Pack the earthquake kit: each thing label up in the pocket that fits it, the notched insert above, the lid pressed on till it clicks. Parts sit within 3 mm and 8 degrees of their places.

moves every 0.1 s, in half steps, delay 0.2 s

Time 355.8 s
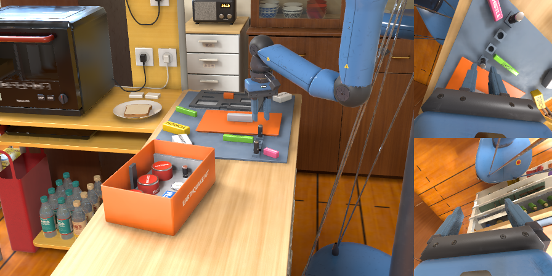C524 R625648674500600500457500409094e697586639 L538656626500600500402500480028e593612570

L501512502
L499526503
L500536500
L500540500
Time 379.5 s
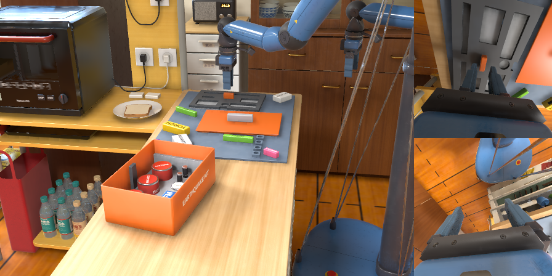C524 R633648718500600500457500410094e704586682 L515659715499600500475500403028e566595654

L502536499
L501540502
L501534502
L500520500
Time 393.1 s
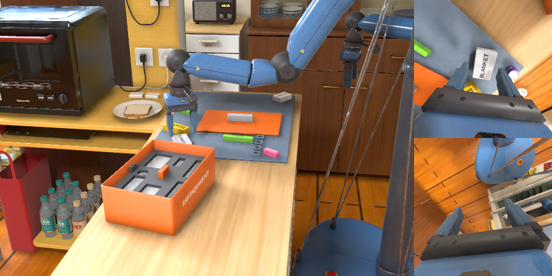C524 R633658718500600500457500410094e704596682 L475662617500600500404500472064e555609615

L497510502
L497520502
L497528502501500497500
L498532501
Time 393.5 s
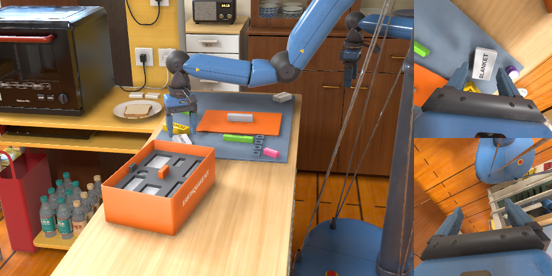C524 R633658718500600500457500410094e704596682 L475663618500600500404500472064e554609615

L500526500
L500518500
hold
hold
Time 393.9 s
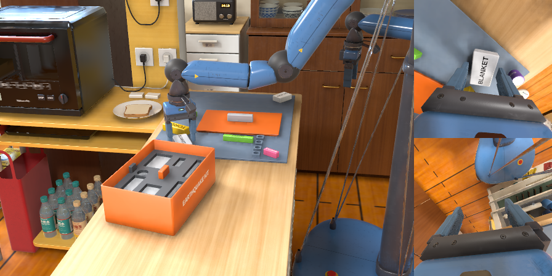C524 R633658718500600500457500410094e704596682 L474670618501600500404501472064e553609615

hold
L502500499500500500476
hold
hold
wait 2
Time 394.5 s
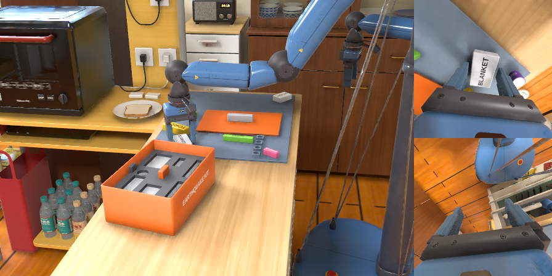C524 R633658718500600500457500410094e704596682 L474670618501600500404501472064e553609615

hold
hold
hold
L500480500
L499456498
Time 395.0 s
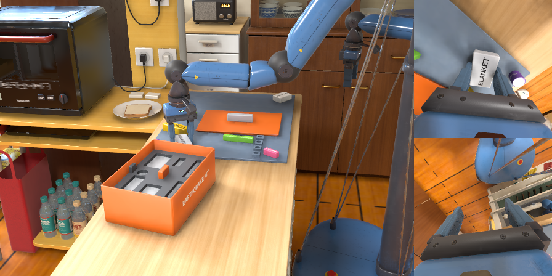C524 R633658718500600500457500410094e704596682 L474670618501600500404501472049e554609615

L497428488500504500500
L494406468500512500500
L486400430500522500500
L479408397500532500500
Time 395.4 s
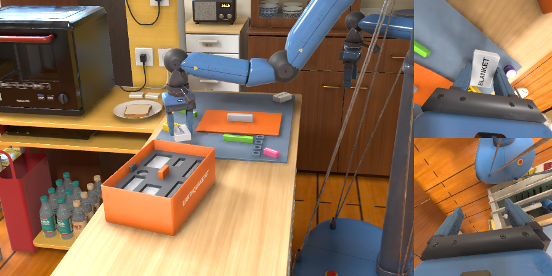C524 R633658718500600500457500410094e704596682 L474659616500600500403500475049e553609615

L473438377500538500500
L473470370500542500500
L474488367500544500500
L473496370498542501500
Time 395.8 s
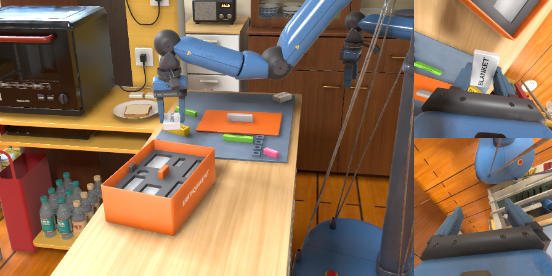C524 R633658718500600500457500410094e704596682 L469643597500600501400500496049e546604606

L475498383498538501500
L479502401498532501500
L487520435498520501500
L492540469498510501500
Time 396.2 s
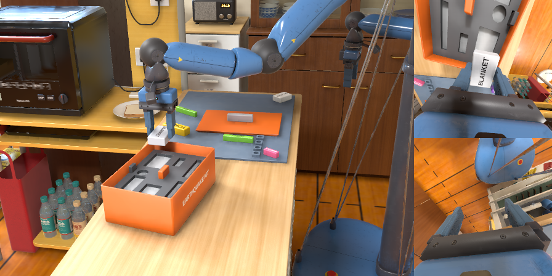C524 R633658718500600500457500410094e704596682 L463641566501600501405501530049e538594593

L497548492
L500542500
L501524502499500503500
L500508500
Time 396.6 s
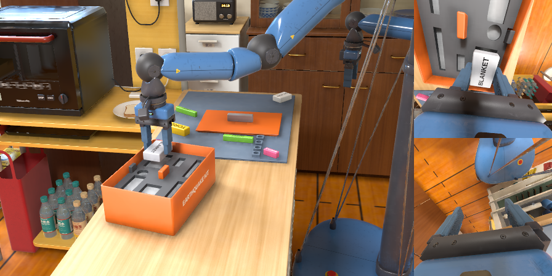C524 R633658718500600500457500410094e704596682 L462650560501600500407501537049e536590588

hold
hold
hold
hold
L498502501499498498500
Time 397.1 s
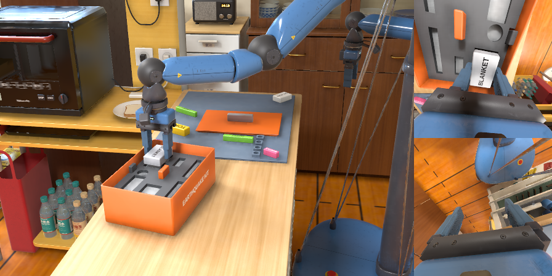C524 R633658718500600500457500410094e704596682 L462652559500600500407500537049e536590588

L498506501
L500508500
L502510499
L502510499
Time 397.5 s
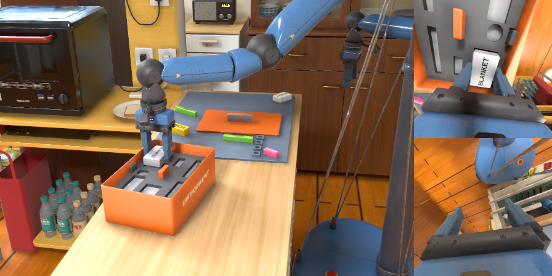C524 R633658718500600500457500410094e704596682 L461653560501600500407501536049e536590589

L500510500
L500508500
L500504500
hold
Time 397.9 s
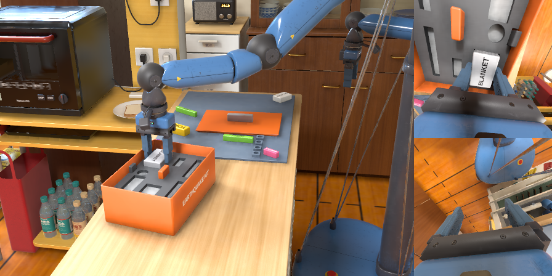C524 R633658718500600500457500410094e704596682 L462655560501600500407501536049e536590588

hold
L500504500500500500510
L500502500500500500506
hold
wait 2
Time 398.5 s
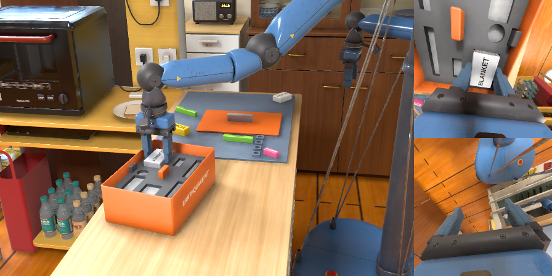C524 R633658718500600500457500410094e704596682 L462655560501600500407501536049e535589588

hold
hold
L500482500
L500464500
L499450503
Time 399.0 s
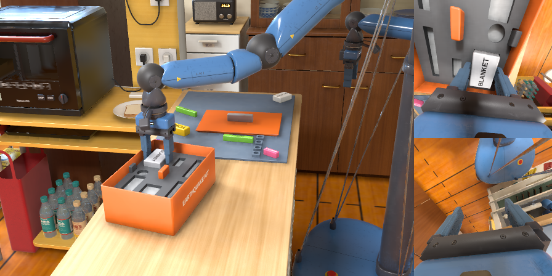C524 R633658718500600500457500410094e704596682 L462656560501600500407501536055e536590588

L501448509500498500500
L504464528500492500500
L507488555500486500500
L510498589500478500500
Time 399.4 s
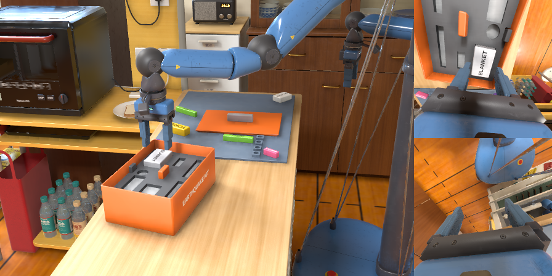C524 R633658718500600500457501410094e704596682 L462645561500600500406500534055e536590589

L513500616502470499500
L512500630502466499500
L513500634500464500500
L516500635500464500500
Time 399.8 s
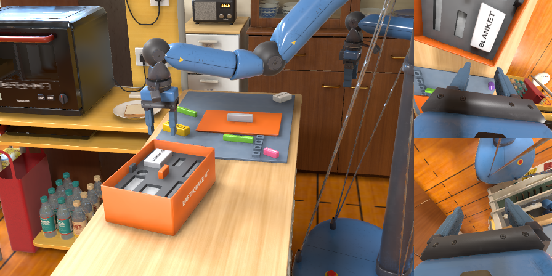C524 R633658718500600500457501410094e704596682 L464644582500600500401500516055e540597598

L516502635502464499500
L513506634502464499500
L513512634502466499500
L513520634500466500500
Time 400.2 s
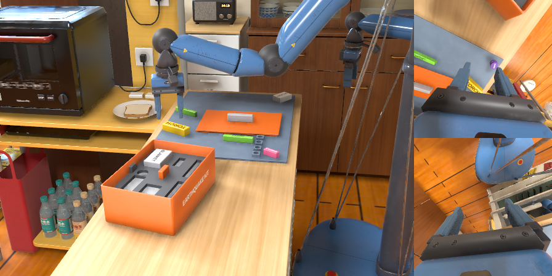C524 R633658718500600500457501410094e704596682 L467644608500600500400500492055e545603611

L516528635500464500500
L516534635502464499500
L514540633502464499500
L513542634501464502500
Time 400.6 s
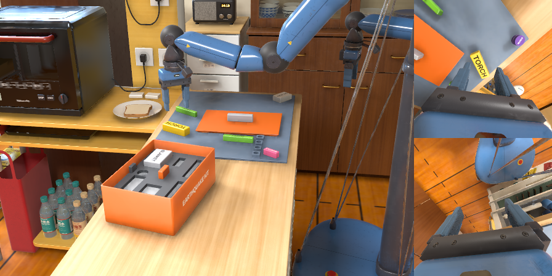C524 R633658718500600500457501410094e704596682 L470649638500600499406500466055e547604624

L512540633501464502500
L511534624503468501500
L509528611503472501500
L508518578501478502500
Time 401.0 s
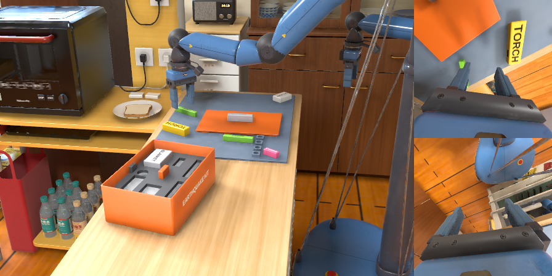C524 R633658718500600500457501410094e704596682 L473658667500600499419500442055e547600636

L504508547501486502500
L501504521
L499500506
hold
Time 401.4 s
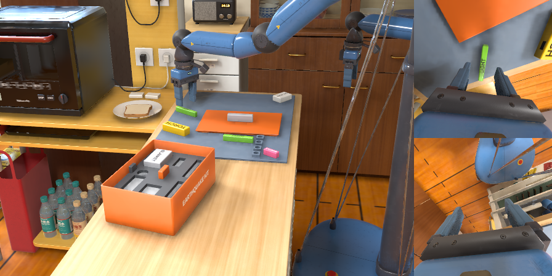C524 R633658718500600500457500410094e704596682 L475662686500600500430500429055e544594646

hold
L500500500
hold
hold
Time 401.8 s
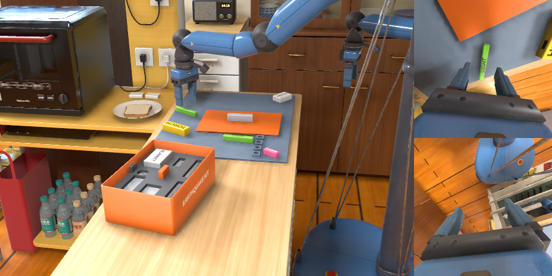C524 R633658718500600500457500410094e704596682 L475662686500600500430500429055e544594646

hold
L501508497500494500473
L501518497499490498500
L501526497
L499528498500496500500
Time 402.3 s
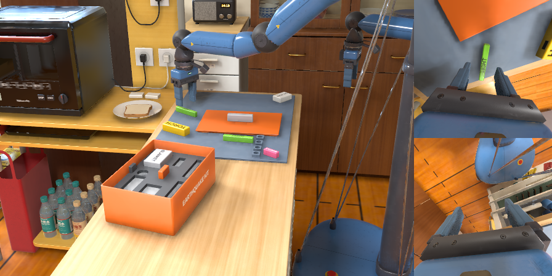C524 R633658718500600500457500410094e704596682 L475663686500600500430500428055e544594646

L499524498
L500514500
L500506500
hold
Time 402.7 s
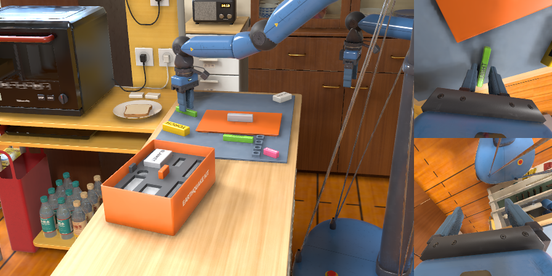C524 R633658718500600500457500410094e704596682 L475669686501600500434500425028e542592647

L500500500
hold
L500500500500500500479
hold
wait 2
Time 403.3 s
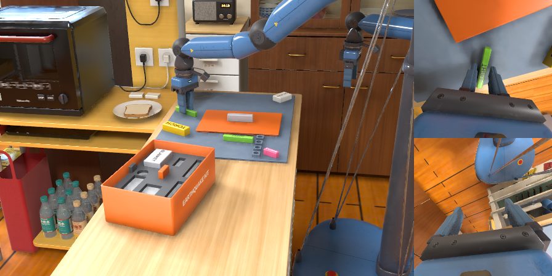C524 R633658718500600500457500410094e704596682 L475670686501600500434500425028e542592647

hold
hold
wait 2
L502480499
L501456494501502502500
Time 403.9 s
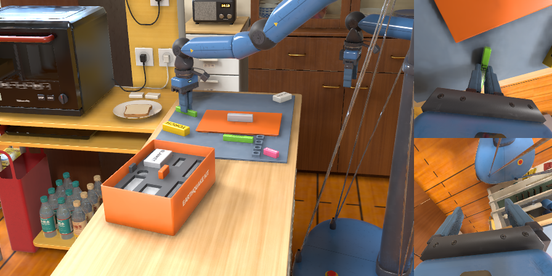C524 R633658718500600500457500410094e704596682 L475670686501600500434500425013e542592647

L503430475501506502500
L504408450500512500500
L507402415500520500500
L509406385501528502500
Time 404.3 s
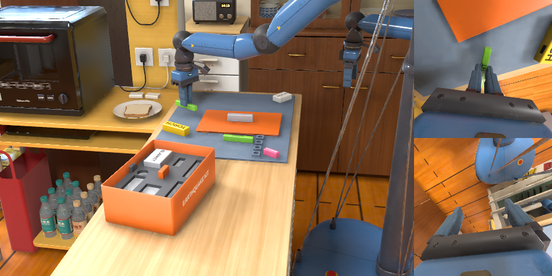C524 R633658718500600500457500410094e704596682 L475661684499600500432500426013e545596644

L512434366500534504500
L513466361499536506500
L512486359497536507500
L510494360495534508500
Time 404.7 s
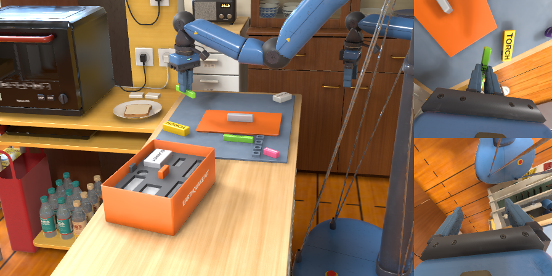C524 R633658718500600500457500410094e704596682 L477643665497600502421499438013e551605632

L512496359495534508500
L512498359493536507500
L512498359492536505500
L512500359492534503500
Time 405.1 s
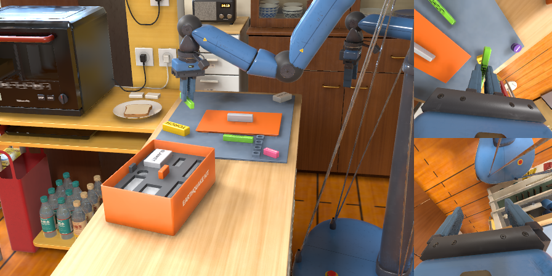C524 R633658718500600500457500410094e704596682 L479640634492600502408493461013e558611619

L510500360492534498500
L510502360492536495500
L510502360494536494500
L510504360496534493500
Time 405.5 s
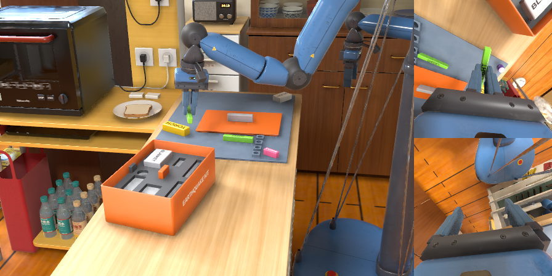C524 R633658718500600500457500410094e704596682 L482640604489599500401489487013e561613609

L509504359495534492500
L508502361497534492500
L509502380498530494500
L507504403498524494500
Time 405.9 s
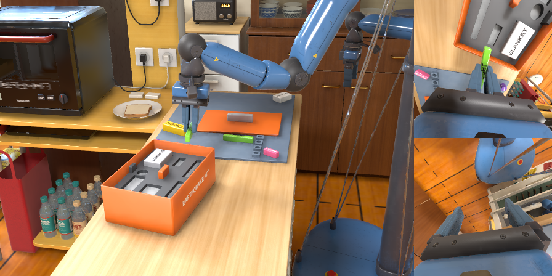C524 R633658718500600500457500410094e704596682 L484640569495600499402495517013e557609597

L503520438500516496500
L501540468501508497500
L501548490
L501544497
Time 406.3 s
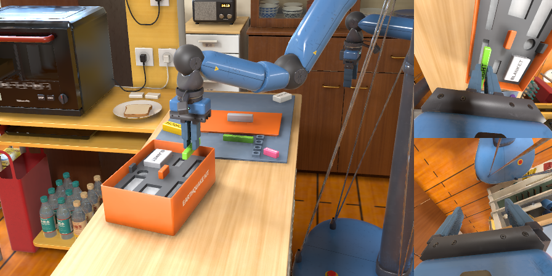C524 R633658718500600500457500410094e704596682 L485643548499600500406499535013e553604587

L501528502500500500500
hold
hold
hold
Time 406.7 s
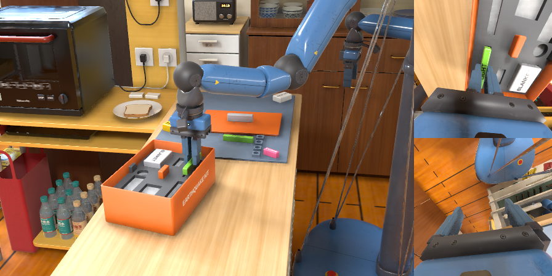C524 R633658718500600500457500410094e704596682 L485652547500600500407500536013e554604586

L500500500
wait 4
L498500501502502499500
L498502501
L498506501
L500512500
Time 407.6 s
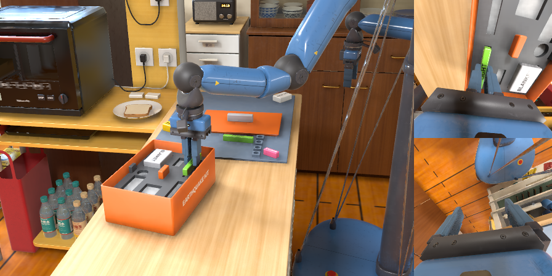C524 R633658718500600500457500410094e704596682 L485652547500600500407500537013e554604586

L500512500
L501514502
L501516502
hold
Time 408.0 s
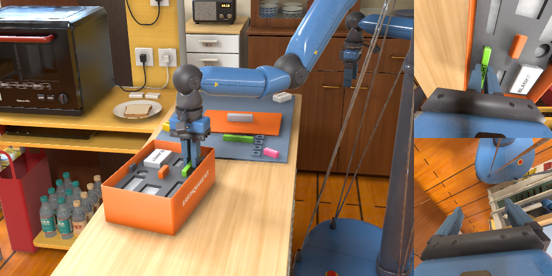C524 R633658718500600500457500410094e704596682 L485653547500600500407500537013e554604586

L499502498
hold
hold
L500502500500500500512
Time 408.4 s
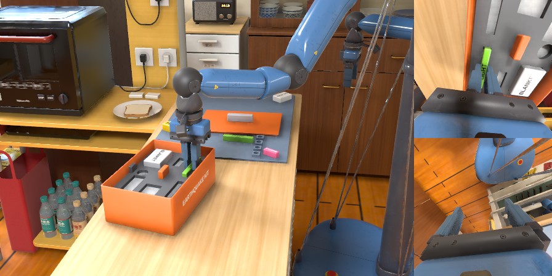C524 R633658718500600500457500410094e704596682 L485655547500600500407500537013e554604586

hold
hold
hold
hold
hold
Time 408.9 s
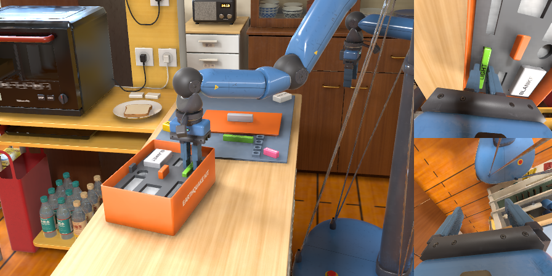C524 R633658718500600500457500410094e704596682 L485655547500600501407500537025e554604586

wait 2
L500480500500500500511
L500462500498500501500
L501450502
L506448510498500504500
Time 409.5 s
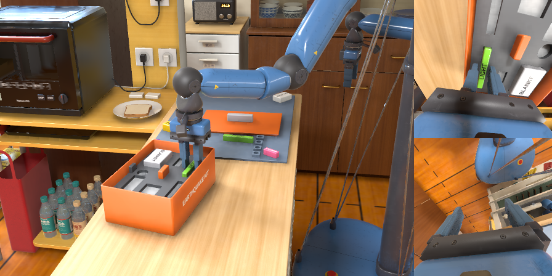C524 R633658718500600500457500410094e704596682 L485655547500600501407500537025e554604586

L516464532497502507500
L528486558497506507500
L542496587497508507500
L551498610497508509500
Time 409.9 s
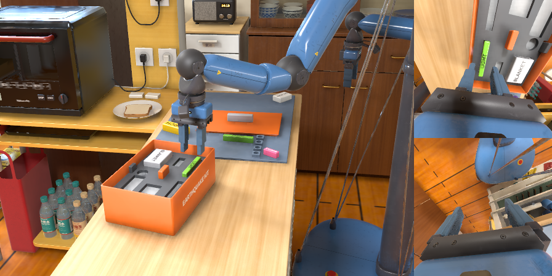C524 R633658718500600500457501410094e704596682 L486644548497600499407498537036e556606589

L558498620498510511500
L560496623498510511500
L560496623499510510500
L559498621501512509500
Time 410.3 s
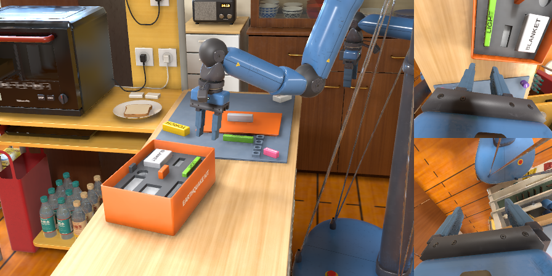C524 R633658718500600500457501410094e704596682 L497643572489599496410492544036e572616602

L559500621503512505500
L558502624507510503500
L557502622508510502500
L559502621507512500500
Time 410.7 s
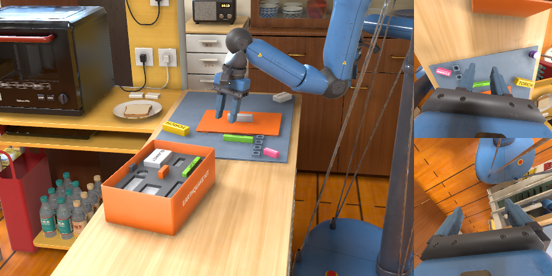C524 R633658718500600500457501410094e704596682 L509642595482598496414487550036e591621612

L560506623507512496500
L558510624507512493500
L557516622506512491500
L557522622505510490500
